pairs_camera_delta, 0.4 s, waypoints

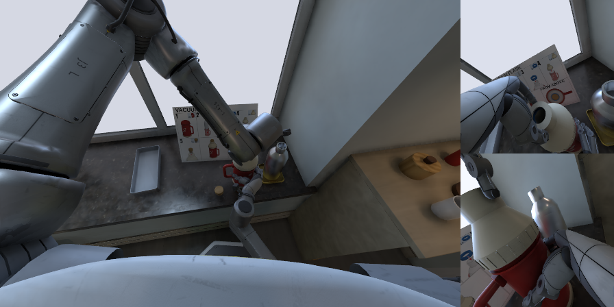R 70 80 770, -35 -41 84, 92 -31 23, 95, tips 9 -6 133, 25 106 137, 7 103 136, -11 102 132. L 63 -22 645, 2 59 81, 38 75 -55, 36, tips 12 -12 134, 16 -80 135, 7 -49 68, -11 -47 60. Base. Head 3 54. Camera 771, 0 -58 -81

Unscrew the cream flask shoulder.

R: position x=+0 y=+0 z=+0 rotation rx=+0.1 ry=+0.2 rz=-0.2 grip=-15 thumb thumb_x=-13 thumb_y=+37 thumb_z=+0 index index_x=+0 index_y=-12 index_z=+2 middle middle_x=+0 middle_y=-16 middle_z=-1 ring ring_x=+1 ring_y=-4 ring_z=+0 | L: position x=+1 y=+2 z=-2 rotation rx=-0.1 ry=-14.0 rz=-17.8 grip=-15 thumb thumb_x=+1 thumb_y=-30 thumb_z=-5 index index_x=+4 index_y=+29 index_z=-8 middle middle_x=+0 middle_y=+0 middle_z=+0 ring ring_x=+0 ring_y=+1 ring_z=+0
